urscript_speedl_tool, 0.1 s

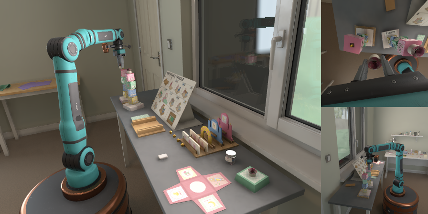R -319 242 1604, 0 100 -1, 62 -1 -79, 36. Base. Camera 553, -3 35 94, 100 7 0

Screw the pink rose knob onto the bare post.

speedl(in_tool([0.064, -0.055, 0.003, 0.06, 0.01, -0.40]), a=5)
rq_move(198)
set_base([0.000, 0.000, 0.00])
